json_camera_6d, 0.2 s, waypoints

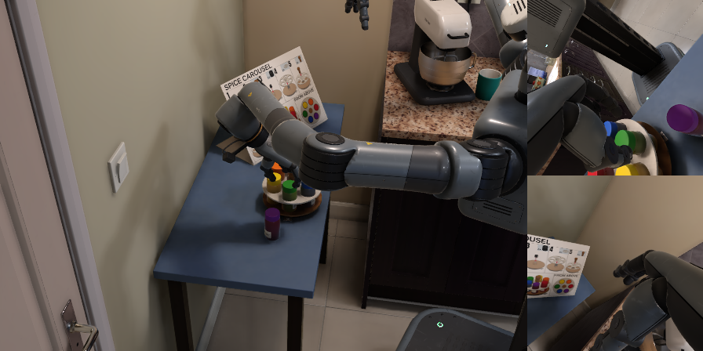R 246 -413 1647, 1 81 59, -16 -58 80, 96, tips 17 -13 122, 29 106 123, 6 107 125, -18 107 121. L 51 8 1557, 10 60 80, -97 -13 22, 26, tips 17 -17 123, 26 -75 125, 6 -43 75, -13 -40 67. Camera 1059, -1 -81 -59
{"right": {"position": [0.246, -0.413, 1.647], "rotation": [-0.987, 0.102, -0.123, -0.160, -0.576, 0.801], "gripper": 0.096, "thumb": [0.017, -0.013, 0.122], "index": [0.029, 0.106, 0.123], "middle": [0.006, 0.107, 0.125], "ring": [-0.018, 0.107, 0.121]}, "left": {"position": [0.051, 0.008, 1.557], "rotation": [-0.239, 0.792, -0.562, -0.966, -0.134, 0.221], "gripper": 0.026, "thumb": [0.017, -0.017, 0.123], "index": [0.026, -0.075, 0.125], "middle": [0.006, -0.043, 0.075], "ring": [-0.013, -0.040, 0.067]}}

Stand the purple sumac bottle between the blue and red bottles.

{"right": {"position": [0.245, -0.413, 1.647], "rotation": [-0.987, 0.103, -0.123, -0.160, -0.576, 0.801], "gripper": 0.096, "thumb": [0.017, -0.013, 0.122], "index": [0.029, 0.106, 0.124], "middle": [0.006, 0.107, 0.125], "ring": [-0.018, 0.107, 0.121]}, "left": {"position": [0.037, 0.034, 1.539], "rotation": [-0.393, 0.727, -0.563, -0.911, -0.228, 0.343], "gripper": 0.026, "thumb": [0.017, -0.017, 0.123], "index": [0.027, -0.075, 0.125], "middle": [0.006, -0.043, 0.075], "ring": [-0.013, -0.040, 0.066]}}
